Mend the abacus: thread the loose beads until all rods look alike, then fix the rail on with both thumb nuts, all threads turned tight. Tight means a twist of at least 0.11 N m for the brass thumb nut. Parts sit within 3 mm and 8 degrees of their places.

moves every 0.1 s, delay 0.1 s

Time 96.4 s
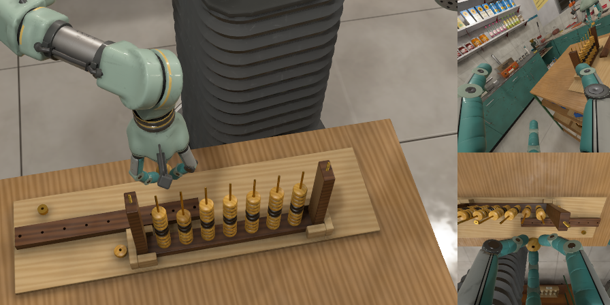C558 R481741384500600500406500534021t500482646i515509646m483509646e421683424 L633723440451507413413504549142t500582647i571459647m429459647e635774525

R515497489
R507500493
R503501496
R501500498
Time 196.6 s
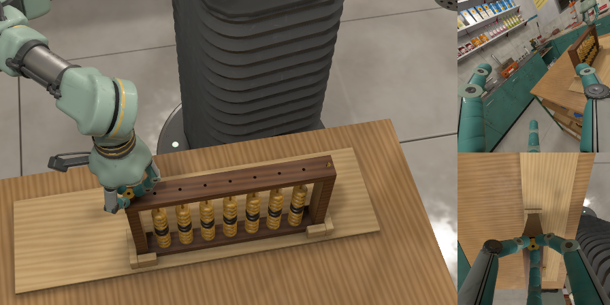C558 R466745376500600500536500593013t500485644i514503644m489509645e416692426 L633723440451507413413504549142t500582647i571459647m429459647e635774525

Rt500515492i476495486m520482484
Rm520481483
Ri476496486
Ri476497486m519480483
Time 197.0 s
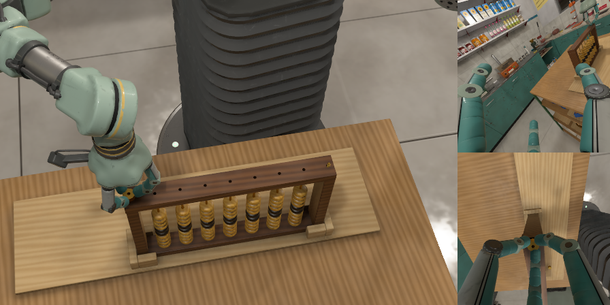C558 R466745376500600500543500590012t500485644i513502644m489509645e416692426 L633723440451507413413504549142t500582647i571459647m429459647e635774525

hold
hold
Ri475498486m519479483
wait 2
R500497501i475499487m519478483
hold
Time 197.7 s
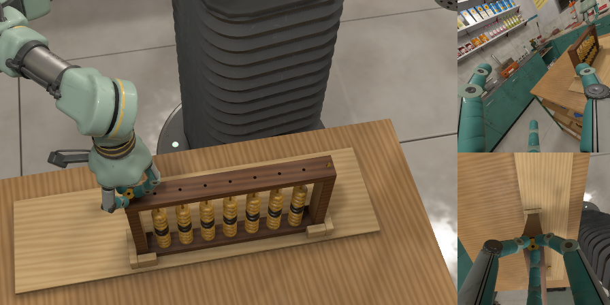C558 R466745376500600500543500590012t500485644i513503644m489509645e416692426 L633723440451507413413504549142t500582647i571459647m429459647e635774525

hold
R500498501500505500500
R500498501500510500500i475500487m519478482
R500498501500513500500
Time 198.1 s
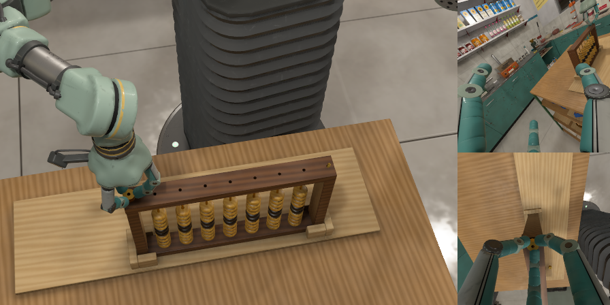C558 R466745376500600500545500589012t500485644i513503644m488508645e416692426 L633723439451507413413504549142t500582647i571459647m429459647e635774525

R500498501500514500500
R500498502500516500500i475501487m518478483
R500498502500519500500
R500498502500519500500
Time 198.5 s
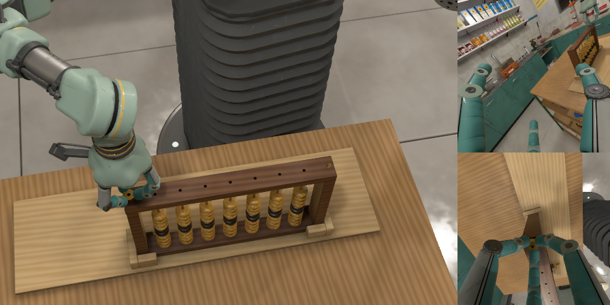C558 R466745376500600500559500581012t500485644i512504644m488508645e416692425 L633723440451507413413504549142t500582647i571459647m429459647e635774525

R500498501499518500500t500516491i479496488m519477481
R499498501500514500500t500517490i494488495m517479483
R498499501500511500500t500512494i497485495m518497490
R499499501500507500500m519499491
